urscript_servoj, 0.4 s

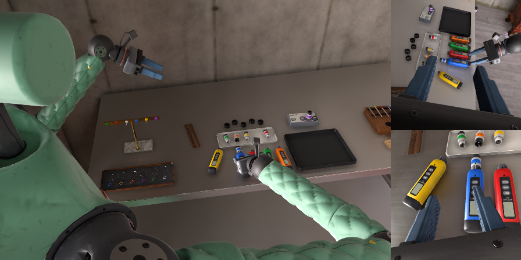R joints 66 28 -101 95 42 -16 -153, 765 133 105, 34 76 -56, 91 -41 0, 44. L joints 2 45 21 133 -103 76 -12, 621 406 461, 66 -54 -52, -63 -77 0, 48. Torso joints 927. Camera 29 -465 1085, 49 58 -66, 73 -68 -6
servoj([1.1455, 0.4890, -1.7581, 1.6550, 0.7303, -0.2788, -2.6773]) # right
rq_move(154) # right
servoj([0.0311, 0.7818, 0.3694, 2.3141, -1.8028, 1.3252, -0.2110]) # left
rq_move(143) # left
set_torso([0.927])

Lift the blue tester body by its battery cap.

servoj([0.9658, 0.5102, -1.5792, 1.6669, 0.4880, -0.4062, -2.5364]) # right
rq_move(139) # right
servoj([0.0324, 0.7826, 0.3692, 2.3134, -1.8022, 1.3257, -0.2103]) # left
